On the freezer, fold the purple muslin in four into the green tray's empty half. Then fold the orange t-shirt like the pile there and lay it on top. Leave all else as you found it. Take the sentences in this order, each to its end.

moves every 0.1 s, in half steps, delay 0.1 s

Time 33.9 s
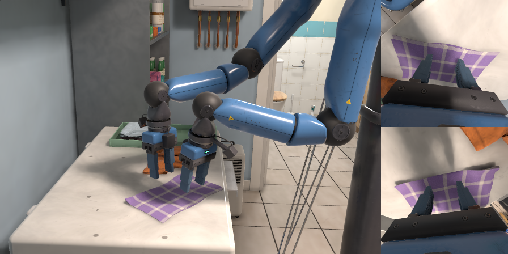C517 R482618508506600495566500575052e545539552 L503618490488599512433501426051e590567479

R508530497 L498532499497502497500
R504522498 L500524500498500499500
R500520500 L502518501498500499500
R500518500 L502516501
R500510500 L500510500498500499500
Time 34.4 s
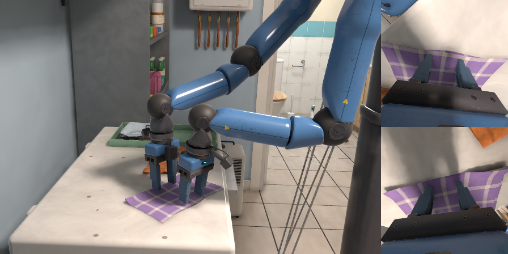C517 R483625508506600495568500574052e543536550 L503624490490599510432500427051e589567479

hold
L500500500
hold
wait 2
R500502500 L500500500
R500504500 L500502500
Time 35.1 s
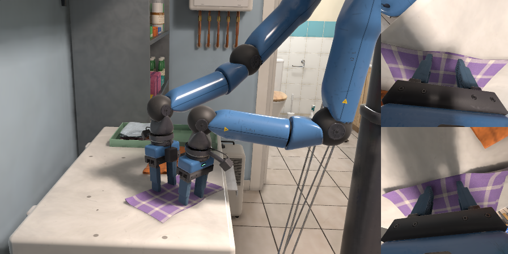C517 R483625508506600495568500574052e543536550 L503625490490599509432500427051e588567479

R500506500 L500504500
R500506500
R500506500 L500502500
R500508500 L500504500
hold
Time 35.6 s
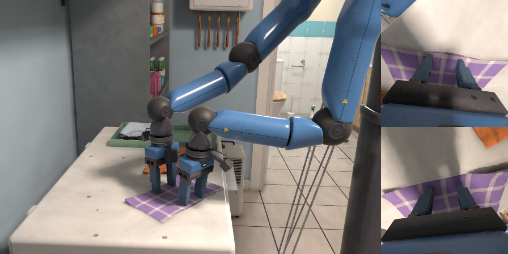C517 R483626508505600495568500574052e541534549 L503626490490599509432500427051e588567479

L499506502
R502506501
hold
hold
hold
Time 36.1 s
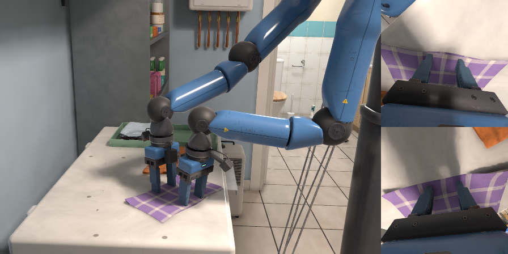C517 R483626508505600495568500574052e541534549 L503626490490599509432500427051e588567479

R502508501
hold
hold
hold
R502506501500500500490 L498506499500500500490
hold
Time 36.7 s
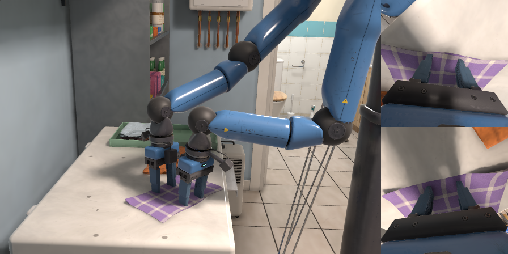C517 R483626508505600496568500574052e541534549 L503626490490599509432500427052e588567479

hold
R502508501
L500506500500500500497
hold
R502506501500500497490 L500506500501500498492
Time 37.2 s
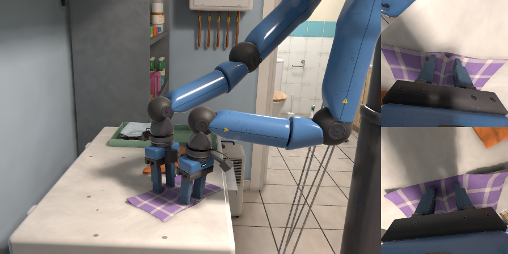C517 R483626508505600496568500574042e542535549 L503626490490599509432500427039e588567479

hold
R502508501500500500497 L498506499500500500497
hold
R503506500500500500490 L500506500500500500490
hold
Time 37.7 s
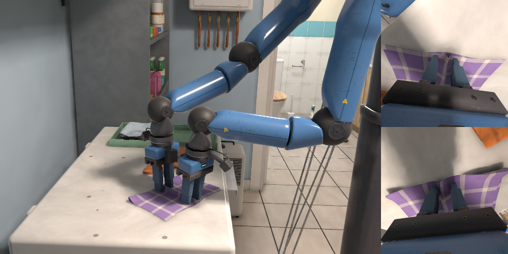C517 R483626508505600496568500574020e542534549 L503626490490599509432500427020e588567479

hold
hold
R502506501498500499490 L500506500500500500490
hold
hold
hold
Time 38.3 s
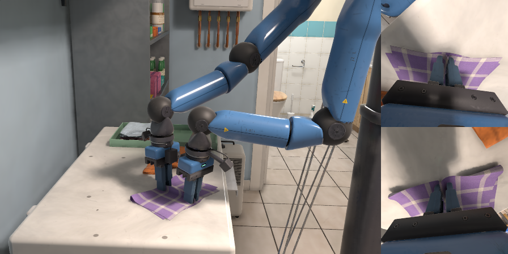C517 R483626508505600495568500574013e542535549 L503626490490599509432500427011e588567479

R500508500500500500494 L500508500500500500494
R500508500500500500494 L500508500500500500494
R502506501 L500506500
hold
hold
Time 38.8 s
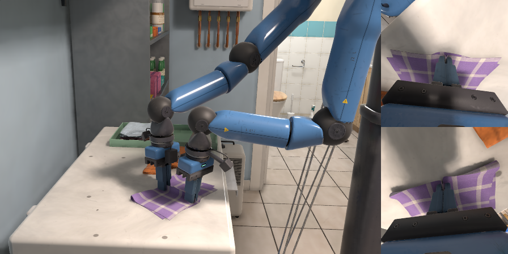C517 R483626508505600495568500574005e542535549 L502626490490599509432500427003e588567479

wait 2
R502508501
L500508500
hold
R502506501 L500506500
hold
